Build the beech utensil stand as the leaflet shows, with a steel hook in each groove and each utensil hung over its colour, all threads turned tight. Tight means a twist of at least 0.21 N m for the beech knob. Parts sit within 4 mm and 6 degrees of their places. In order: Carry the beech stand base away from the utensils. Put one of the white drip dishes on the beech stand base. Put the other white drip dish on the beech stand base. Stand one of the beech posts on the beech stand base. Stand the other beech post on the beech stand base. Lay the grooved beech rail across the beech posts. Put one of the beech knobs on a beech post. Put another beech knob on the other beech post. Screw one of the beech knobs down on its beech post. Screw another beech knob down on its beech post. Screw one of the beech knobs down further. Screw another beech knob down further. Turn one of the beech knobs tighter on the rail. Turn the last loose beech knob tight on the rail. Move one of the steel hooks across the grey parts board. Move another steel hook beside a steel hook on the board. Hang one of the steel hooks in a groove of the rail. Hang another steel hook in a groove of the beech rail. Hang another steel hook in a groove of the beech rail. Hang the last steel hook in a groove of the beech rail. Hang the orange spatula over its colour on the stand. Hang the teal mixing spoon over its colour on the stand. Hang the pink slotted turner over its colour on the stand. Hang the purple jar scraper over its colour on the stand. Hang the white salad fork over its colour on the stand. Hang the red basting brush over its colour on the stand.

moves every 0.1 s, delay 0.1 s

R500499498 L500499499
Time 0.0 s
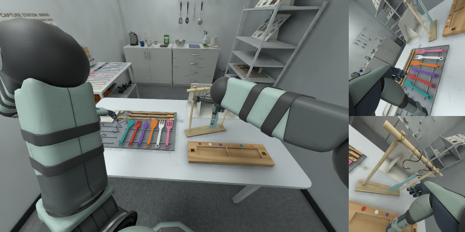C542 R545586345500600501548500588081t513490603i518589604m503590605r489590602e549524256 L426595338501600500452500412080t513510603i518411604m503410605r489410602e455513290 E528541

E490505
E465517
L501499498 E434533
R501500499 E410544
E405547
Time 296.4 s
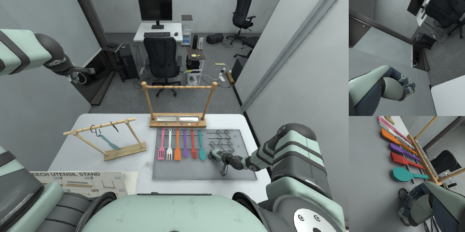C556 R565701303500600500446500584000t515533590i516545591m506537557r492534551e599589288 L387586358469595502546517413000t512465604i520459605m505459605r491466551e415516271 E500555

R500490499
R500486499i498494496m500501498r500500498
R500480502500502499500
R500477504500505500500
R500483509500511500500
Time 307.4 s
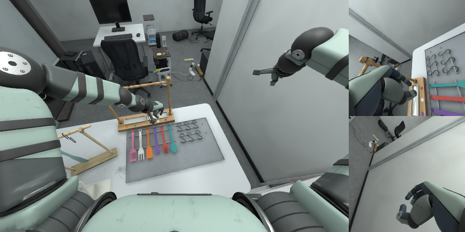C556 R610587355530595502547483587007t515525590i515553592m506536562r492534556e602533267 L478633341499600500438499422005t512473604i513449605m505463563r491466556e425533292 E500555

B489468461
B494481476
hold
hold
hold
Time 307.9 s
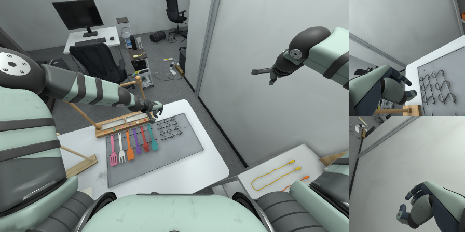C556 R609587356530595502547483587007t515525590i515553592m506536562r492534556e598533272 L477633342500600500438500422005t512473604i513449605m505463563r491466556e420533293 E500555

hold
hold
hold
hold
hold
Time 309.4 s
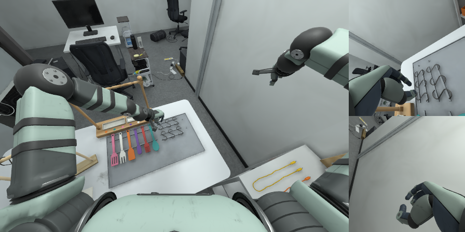C556 R611586356531595502547483587007t515525590i515553592m506536562r492534556e601533271 L478655341500600499438500422005t512473604i513449605m505463563r491466556e427551302 E500555

L498549498
L499548498
L499544498
L498539498
L498528498e503529501
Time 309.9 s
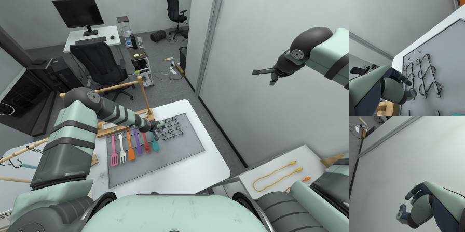C556 R611586356531595502547483587007t515525590i515553592m506536562r492534556e601533271 L478681340500600500438500421005t512473604i513449605m505463563r491466556e431572306 E500555

L499517498e501520500
L499507499
hold
hold
hold
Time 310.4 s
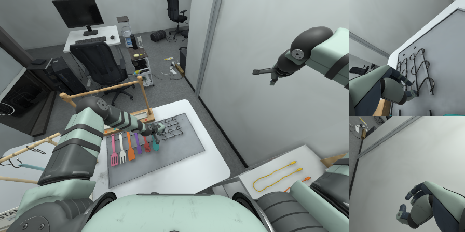C556 R611586356531595502547483587007t515525590i515553592m506536562r492534556e601533271 L477687340500600500438500421005t512473604i513449605m505463563r491466556e431577306 E500555

L501505500
L502512500
L503520500
L503523500500499501500
L502519500
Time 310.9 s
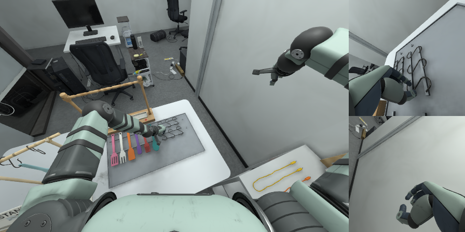C556 R611586356531595502547483587007t515525590i515553592m506536562r492534556e601533271 L479695341500600499439499421005t512473604i513449605m505463563r491466556e434584306 E500555

L500512499
L499506499
Lt500499500
Lt501495499i500503499m500500499r500500499
L499503498500500500500t501490498i501507498m500500497r500500497
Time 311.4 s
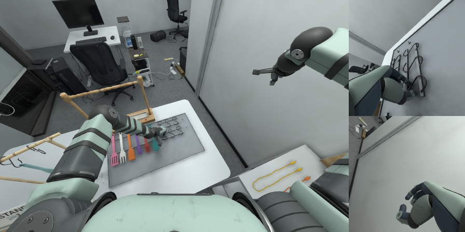C556 R611586356531595502547483587007t515525590i515553592m506536562r492534556e601533271 L479698342500600500439500421005t512473604i513449605m505463563r491466556e435587306 E500555

Lt501488497i501509497
Lm500500497
Lt501502500i499494502m500500502r500500502
Lt501503501i498491503m500500502
Li498491503
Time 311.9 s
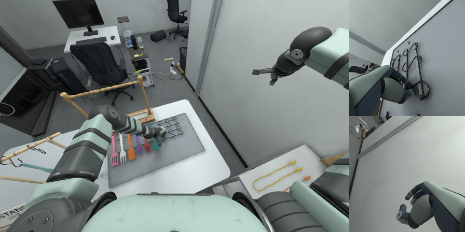C556 R611586356531595502547483587007t515525590i515553592m506536562r492534556e601533272 L479698341500600500439500421002t512472604i513452604m505463562r491467554e435587306 E500555

Li499496501m500500501
L498502499t501496500i500501501
L498500499t501494500i500503501
L498499499
Lt501494500i501505500
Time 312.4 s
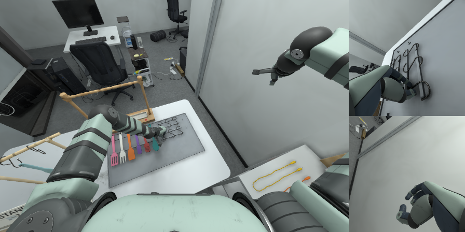C556 R611586356531595502547483587007t515525590i515553592m506536562r492534556e601533271 L479697341500600500439500421000t513469605i513452606m505463562r491466555e435586306 E500555

Lt500495500i501506499
L498500498t500495500i501506499
Lt500496498i501506498m500500499r500500499
Lm500500497r500500498
L499501499t500494498i501508498
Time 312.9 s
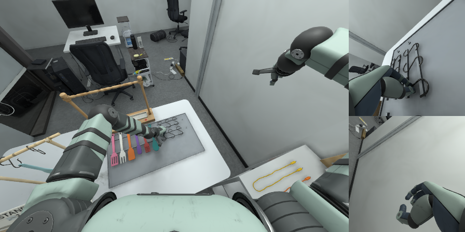C556 R611586356531595502547483587007t515525590i515553592m506536562r492534556e601533271 L479697341500600500439500421000t513466604i514455606m505463561r491466554e435586306 E500555

L499503499m500500497r500500498
Lm500500498r500499498
Lt501494498i501505498m500500498
L499502499
L499500499
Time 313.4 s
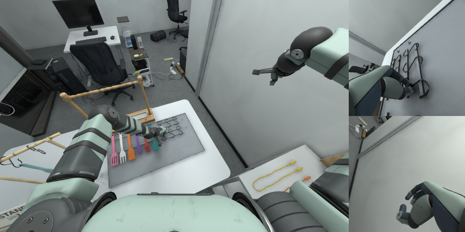C556 R611586356531595502547483587007t515525590i515553592m506536562r492534556e601533271 L479697341500600500439500421000t512466605i514456606m505463558r491465552e435587306 E500555

L499499498
Lr500500499
hold
L499499499
hold
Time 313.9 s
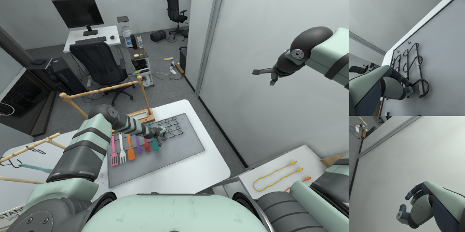C556 R611586356531595502547483587007t515525590i515553592m506536562r492534556e601533271 L479697341499600500439500421000t513466604i514456606m505463558r491465551e435586306 E500555

hold
hold
L499499500
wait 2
L500493499
L500486499
